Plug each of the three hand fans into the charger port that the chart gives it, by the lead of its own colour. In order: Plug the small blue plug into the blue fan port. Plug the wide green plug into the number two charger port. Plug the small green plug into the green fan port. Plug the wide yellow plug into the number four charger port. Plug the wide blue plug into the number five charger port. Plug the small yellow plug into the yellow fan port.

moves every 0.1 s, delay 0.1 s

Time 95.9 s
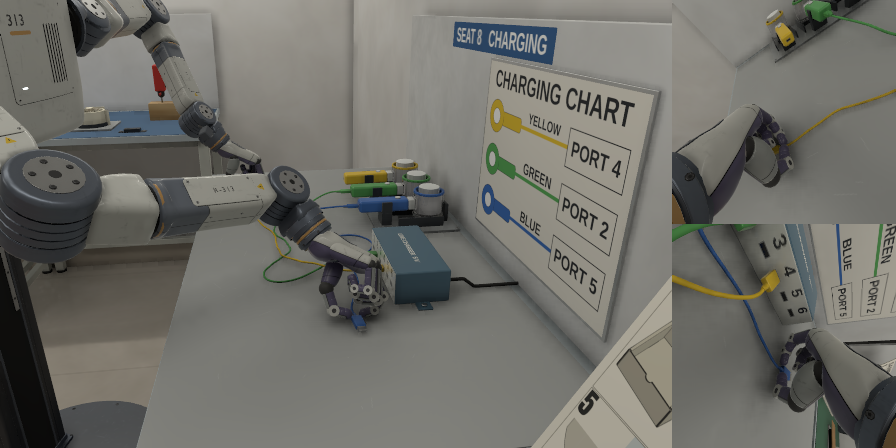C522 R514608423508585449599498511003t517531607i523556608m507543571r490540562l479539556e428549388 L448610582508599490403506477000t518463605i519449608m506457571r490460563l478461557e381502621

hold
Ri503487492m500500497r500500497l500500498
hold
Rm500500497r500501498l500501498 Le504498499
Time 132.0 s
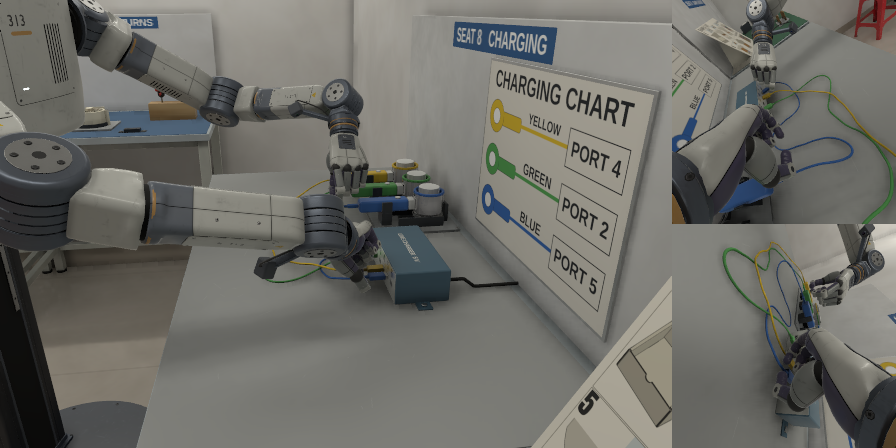C522 R518603447550584521487483598004t518533607i518561607m506543570r490541561l478540555e428543383 L505590508489599492482506598010t517471606i517435608m506456574r490460566l479461560e437551574

hold
Ri500495500
Ri501494500
Ri501494500
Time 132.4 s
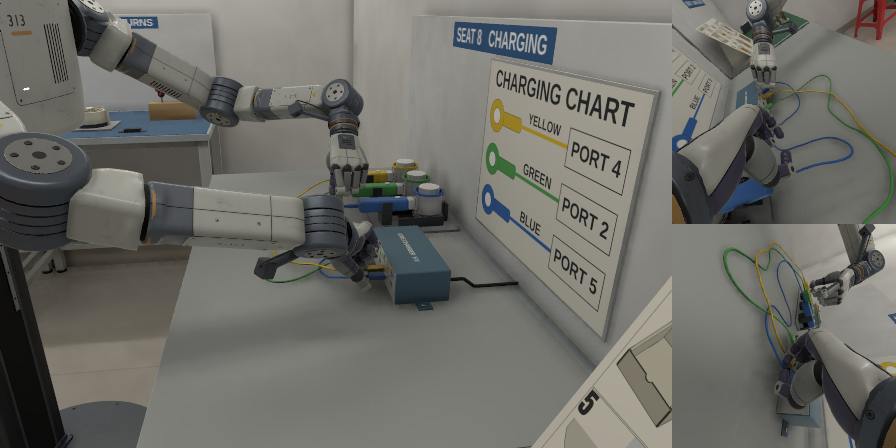C522 R518603447550584521487483598000t517537607i518557608m506544574r490540566l478539560e428543383 L505590508489599492482506598010t517471606i517435608m506456574r490460566l479461560e438551574

Rt500501500i501495499
Rt500503499i500500499
Rt500505499
hold
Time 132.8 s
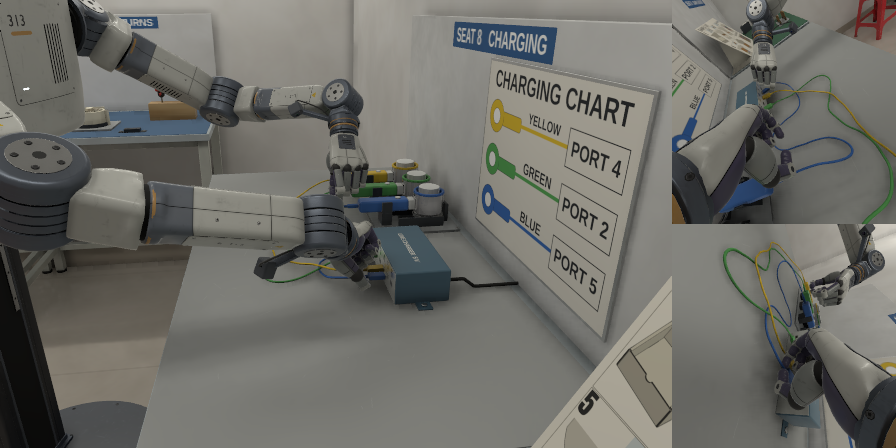C522 R518603447550584521487483598000t518537607i519553609m506544574r490540566l478539560e428543383 L505590508489599492482506598010t517471606i517435608m506456574r490460566l479461560e438551574

Rt500500499i500499499
Rt501505497i501493497m500500499r500500498l501500499
Rt501509494i502489494m500500497r500500497l501500497
Rt501511494i502489493r500500497
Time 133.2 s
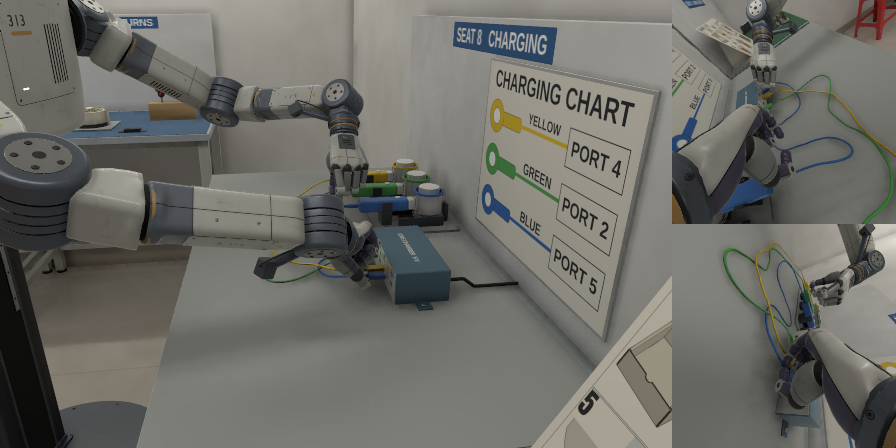C522 R518603447550584521487483598000t518539606i519554608m506544574r490540566l478539559e428543383 L505590508489599492482506598010t517471606i517435608m506456574r490460566l479461560e438551574

R501501501i502490494m500500497r500500497l501501497
R502501503t501508495i501492495m500500497r500500497l501501497
R503501502t500504498i500495498m500500497r500500497
R505500501t500502499i499497499m500500497r500501497l500500498
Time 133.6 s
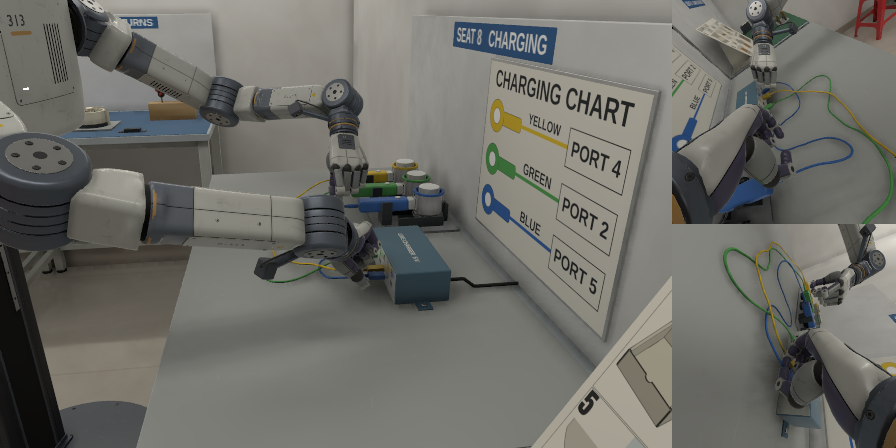C522 R518603447550584521487483598000t518541605i520552607m506544570r490540562l479540555e429543384 L505590507489599492482506598010t517471606i517435608m506456574r490460566l479461560e438551574

R507500500r500501499l500501499
R509499499t500504498i500496498m500499500l500500501
R510500499t500505498m500500501r500501501
R511500500t500506498i501495498
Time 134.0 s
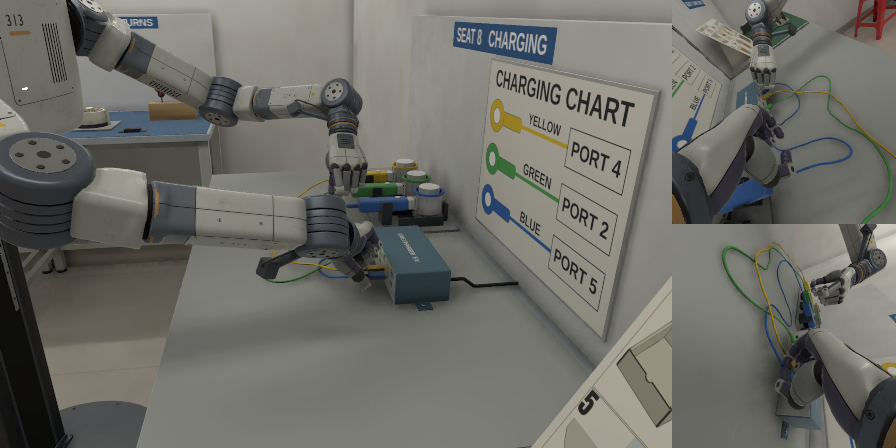C522 R518603447549584522486483598000t518539605i519552607m506544567r490541560l479540554e429543385 L504590507489599492482506598010t517471606i517435608m506456574r490460566l479461560e437551574

R512500501
R511500502t500507498i501494498
Ri501493497
Rt500508497
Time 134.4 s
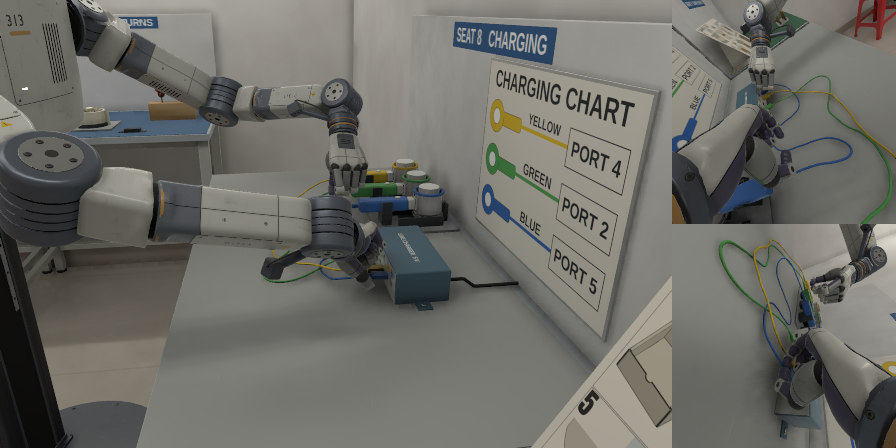C522 R520604448549584522486483598000t519539605i519552607m506544568r490541561l479540555e430544387 L504590507489599492482506598010t517471606i517435608m506456574r490460566l479461560e438551574

hold
Rt500509496i502491495m500500499r500500499l500500499
L502501500t500506500i499494500
R506500499t500511496i502490495 L500498500t498515505i497483506
R504500499 L498494500t497517509i498482508
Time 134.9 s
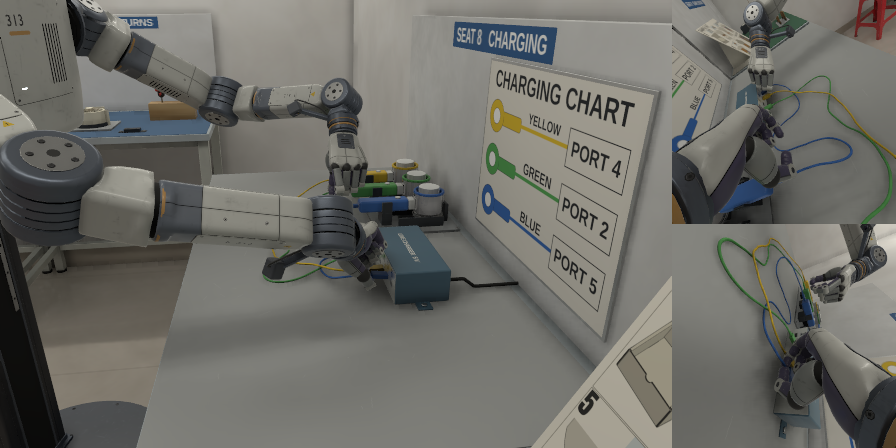C522 R520604448550584522486483598000t519540604i519552607m506544567r490541560l478540554e430544387 L504590507489599492482506598015t517474606i517432608m506456574r490460566l479461560e438551574

Rt500507498i501495497m500500501r500500501l500500501 L493488500t497513508
R504499500t499498500i500503499m500501503r500499503l500500502 L488483498
R500498499t499493502i499508501m500501504r500498504 L484481497t500503501i500499501
R495496499t499492503i499508501m500501504l500500502 L483483498
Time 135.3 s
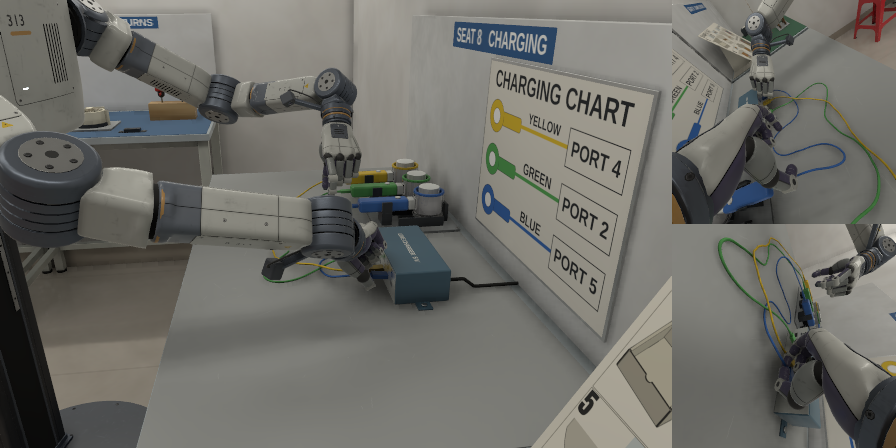C522 R520604448550584522486483598000t519539604i519555607m507544569r490540562l478540556e430544386 L500584507489599492482506598039t514490615i515416616m506456574r490460566l479461560e436550577

R489491498t499493502i499506501r500500502 L481484497t501500500
R485484497t500494500i499506500r500500502l500500502 L479485497
R481472497t499486501i498516500m500499501e490481472 L477486496
R476464497t496480508i497519507r500501502l501499502e488475468 L477488496
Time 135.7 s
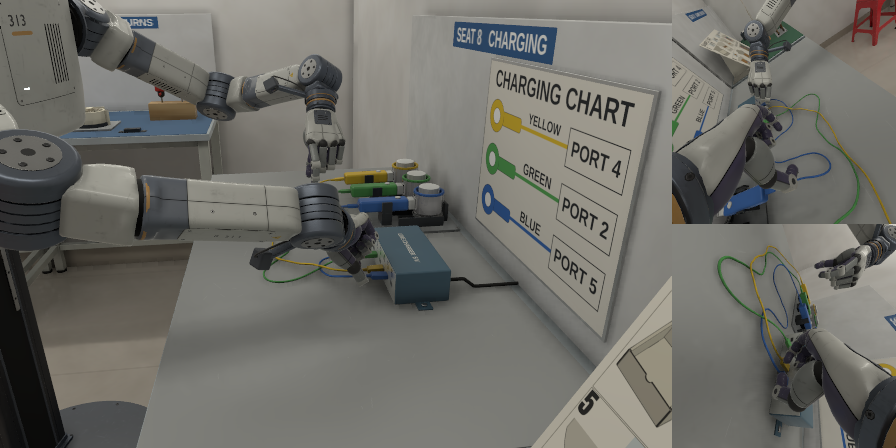C522 R515598447550584521487483598010t518530606i518564608m507545572r490539565l478540558e427542380 L492577506490599492482506598039t515491615i515416616m506456574r490460566l479461560e433549582

R471462496m500499502e484475466 L476490496
R467465495t498491505i499509506e481477468 L477491497
R465467495t500496502e480478471 L479492497
R464469495e479478473 L482493497
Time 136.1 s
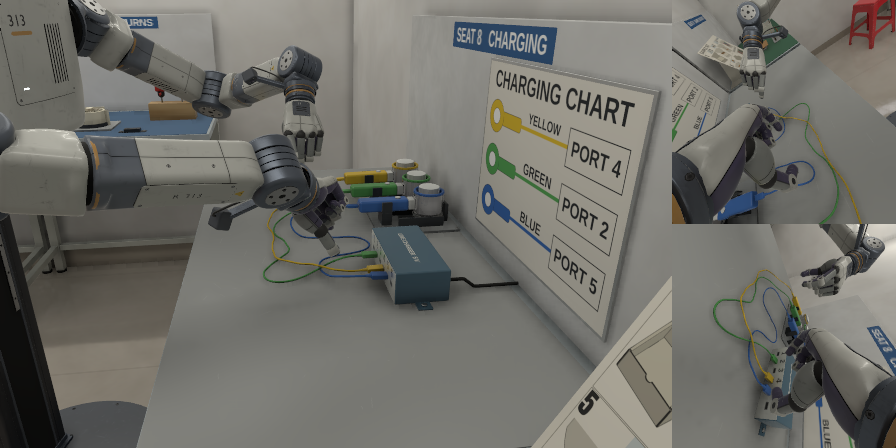C522 R502582445550584521487483598037t514511614i515583616m507544574r491540567l479539559e421531366 L482573504490599492482506598039t515491615i515416616m506456574r490460566l479461560e430548587

R466474495 L487496498
R471479496 L492497499
R479485498
R488492499 L499500500
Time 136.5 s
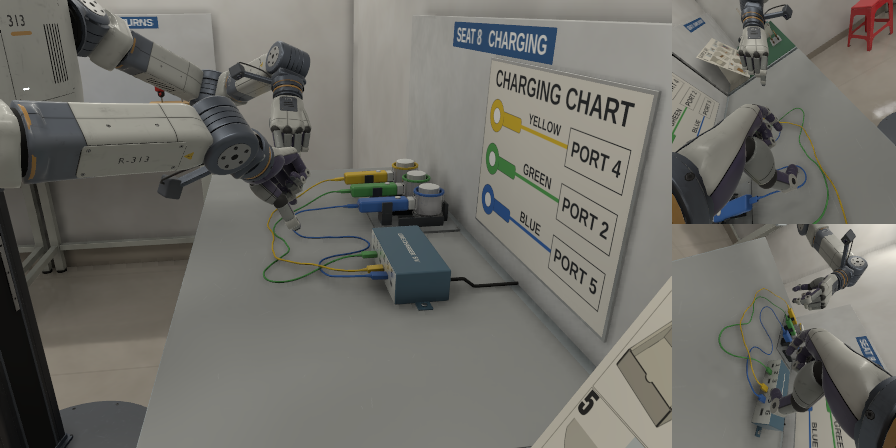C522 R488572443550584521487483598039t515510615i515584616m507544574r491540567l479539559e412523356 L477571504489599492482506598039t515491615i515416616m506456574r490460566l479461560e428548589

R495496499
hold
hold
hold
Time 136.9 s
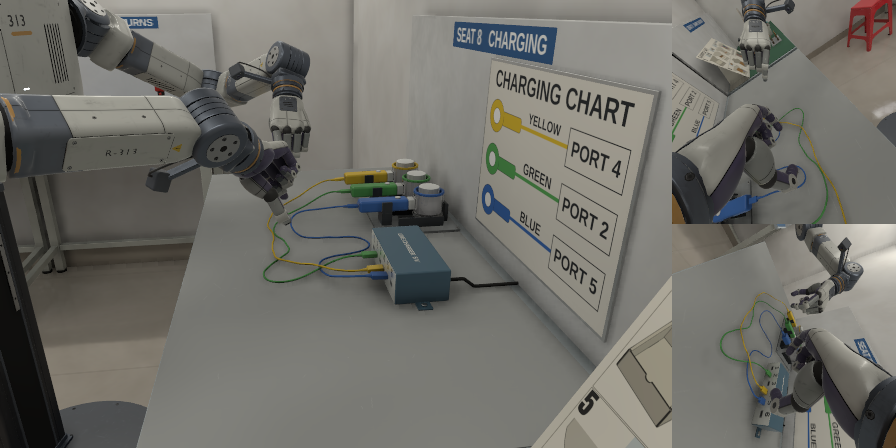C522 R486570443550584521487483598039t515510615i515584616m507544574r491540567l479539559e409521354 L477571504489599492482506598039t515491615i515416616m506456574r490460566l479461560e427548589

hold
hold
hold
hold
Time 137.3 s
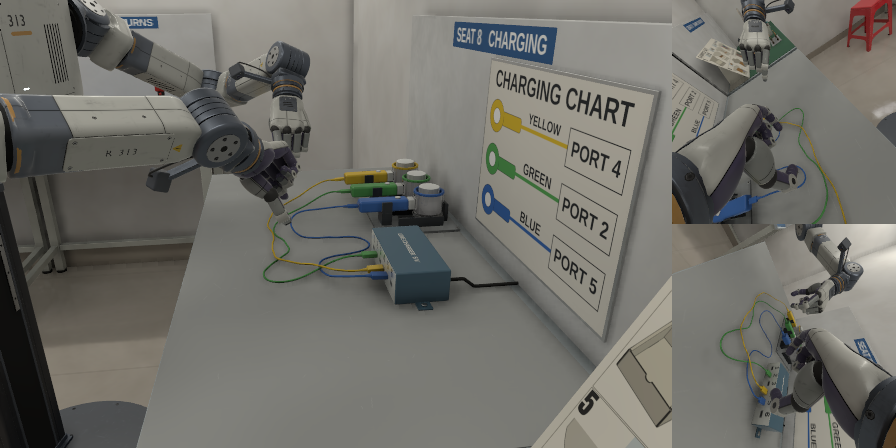C522 R486570443550584521487483598039t515510615i515584616m507544574r491540567l479539559e410522354 L477571504489599492482506598039t515491615i515416616m506456574r490460566l479461560e427548589

hold
hold
hold
hold
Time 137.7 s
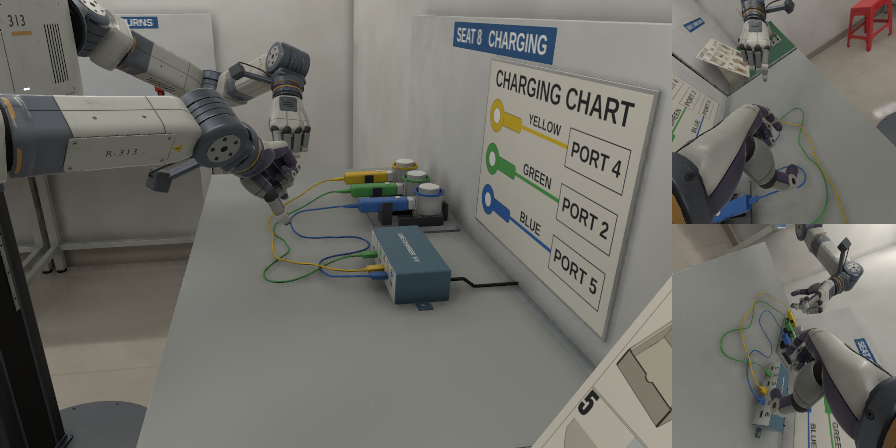C522 R486570443550584521487483598039t515510615i515584616m507544574r491540567l479539559e410522354 L477571504489599492482506598039t515491615i515416616m506456574r490460566l479461560e427548589

done
